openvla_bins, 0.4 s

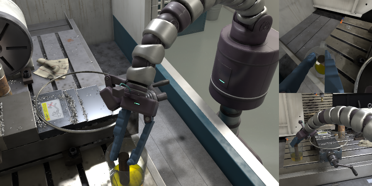R -65 179 793, -28 96 -4, -92 -26 30, 38. Camera 784, 1 -77 -64

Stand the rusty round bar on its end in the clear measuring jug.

130 90 101 128 128 128 101
